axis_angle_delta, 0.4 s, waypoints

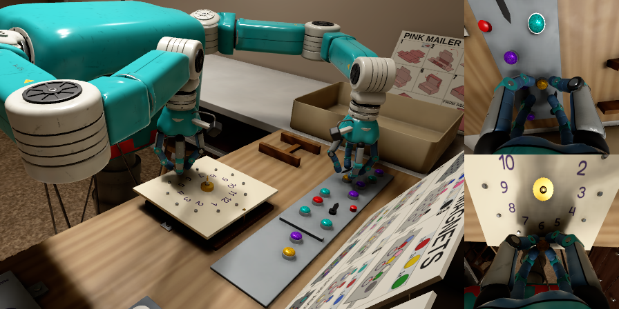R 283 -51 62, -1 0 -100, -72 -69 1, 18, tips 0 -14 123, 17 0 123, 0 17 123, -14 0 122. L 544 222 39, 0 0 -100, -86 -52 0, 33, tips 0 23 124, 23 0 123, 0 -23 123, -23 0 123. Base. Camera 735 -515 419, -51 73 -46, 80 60 6

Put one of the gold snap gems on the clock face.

right position: 0.1 0.3 -0.9; gripper: 0.3; thumb: 0.0 0.5 -0.2; index: -0.6 -0.1 -0.2; middle: -0.1 -0.7 -0.2; ring: 0.7 -0.1 -0.3
left position: 0.0 0.0 0.0; gripper: 3.3; index: 0.0 0.0 0.0; middle: 0.0 0.0 0.0; ring: 0.0 0.0 0.0
base: 0.0 0.0 0.0
